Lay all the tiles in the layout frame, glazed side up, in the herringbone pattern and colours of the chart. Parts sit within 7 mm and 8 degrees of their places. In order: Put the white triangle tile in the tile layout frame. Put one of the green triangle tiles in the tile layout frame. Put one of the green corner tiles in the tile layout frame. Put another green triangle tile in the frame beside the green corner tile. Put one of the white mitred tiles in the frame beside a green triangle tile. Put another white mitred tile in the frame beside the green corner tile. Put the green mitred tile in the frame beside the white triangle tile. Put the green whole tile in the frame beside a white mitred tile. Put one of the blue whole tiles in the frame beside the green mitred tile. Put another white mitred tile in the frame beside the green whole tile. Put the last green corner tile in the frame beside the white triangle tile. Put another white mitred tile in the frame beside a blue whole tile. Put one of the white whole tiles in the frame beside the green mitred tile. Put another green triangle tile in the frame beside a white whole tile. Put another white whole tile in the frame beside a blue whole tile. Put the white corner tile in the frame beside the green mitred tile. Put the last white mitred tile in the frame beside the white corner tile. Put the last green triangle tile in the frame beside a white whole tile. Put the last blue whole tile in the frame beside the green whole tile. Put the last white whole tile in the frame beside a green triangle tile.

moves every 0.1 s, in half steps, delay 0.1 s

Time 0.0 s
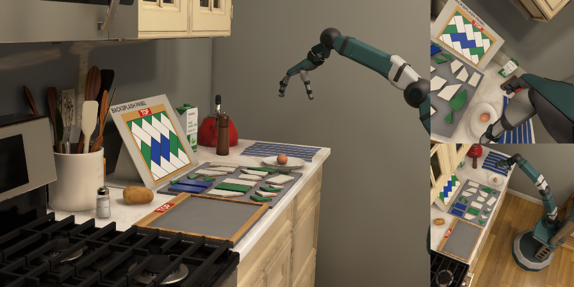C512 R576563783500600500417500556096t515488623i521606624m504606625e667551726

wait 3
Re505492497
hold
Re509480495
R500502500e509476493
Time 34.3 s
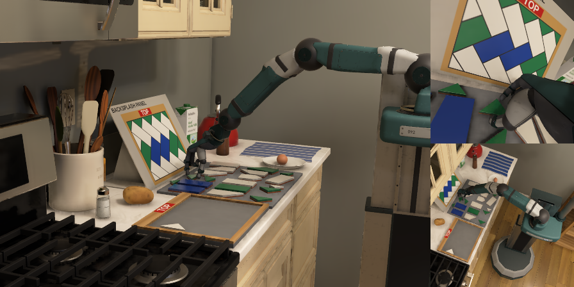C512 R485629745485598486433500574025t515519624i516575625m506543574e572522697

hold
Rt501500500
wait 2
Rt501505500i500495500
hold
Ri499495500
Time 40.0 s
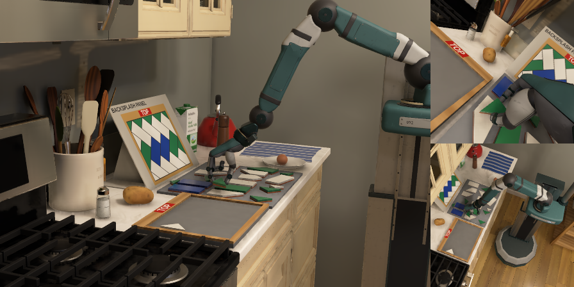C512 R508621703495599489403498524017t515525624i515567625m507545566e580493698

B428501494
B429501494
B431500496
B435500498
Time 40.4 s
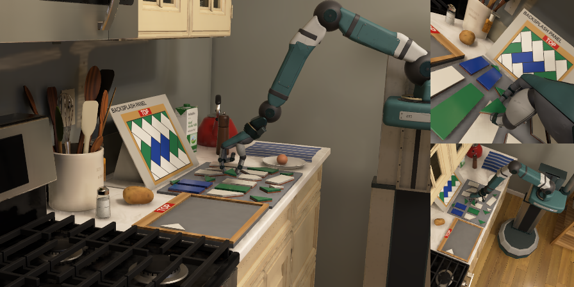C512 R518621734495599489403498526017t515525624i515567625m507545566e590493728

B440500496
B446500496
B453500496
B460500497
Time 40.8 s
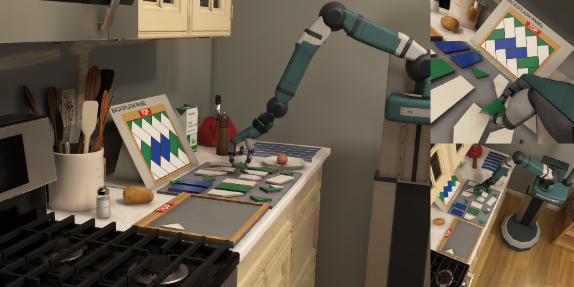C512 R526621758495599489404498527017t515525624i515567625m507545566e598493752

Rt501504500m500499501 B468500497
B477500498
B487500499
hold
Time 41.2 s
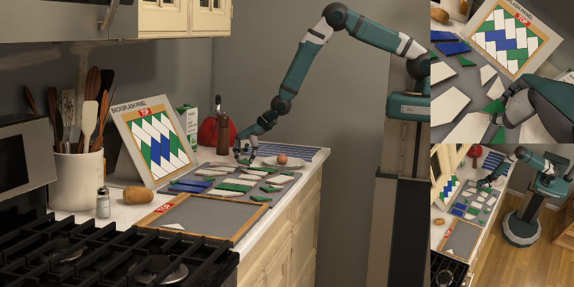C512 R530621771495599489404498527016t516524624i515567625m507544566e603493766

hold
hold
hold
hold
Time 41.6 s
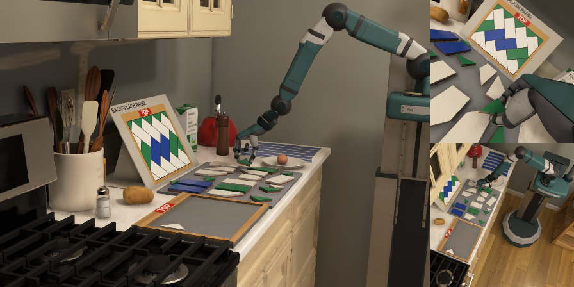C512 R530621771495599489404498527016t516524625i515567625m507544567e604493767

hold
hold
R498488484502494500500
R496476461504488501500
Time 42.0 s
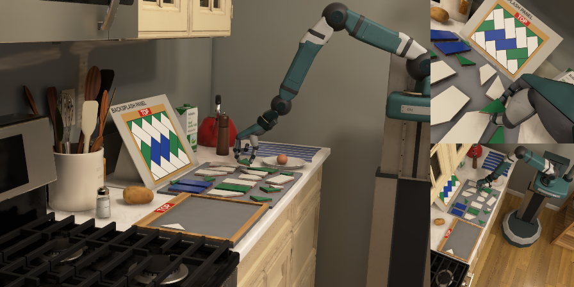C512 R530621771495599489404498527016t516524625i515567625m507544567e604493767

R493480426508476499500
R490490395510466500500
R486496377512462500500
R486498368512460500500
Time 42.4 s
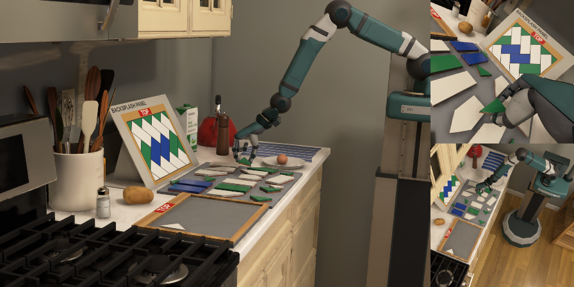C512 R528617754496600495400497508016t516524625i515567625m507544567e604490760

R488500367512458502500t501506499i500495499
R488500363512458502500t501507499i500494499m500501499
R488500363512460502500t501508498i501493498m500501498
R488500365512460504500t500509498i501491498m500501498
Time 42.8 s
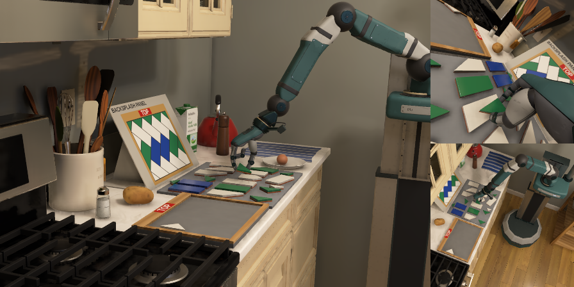C512 R525617727496600503403497477016t516525625i515567625m507544566e604493746

R490500365511460506500t500509498i501490498m500500498
R490502365511460506500t500510498m500500498
R490504363512462504500t501511498i502489498
R490508365511464506500
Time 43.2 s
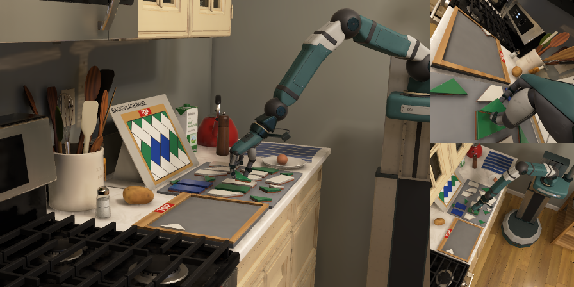C512 R522618700491599511413498450016t516525624i515567625m507545563e605498733

R491510371511466506500
R492512381509468505500
R494512404507474505500
R496510431503482505500
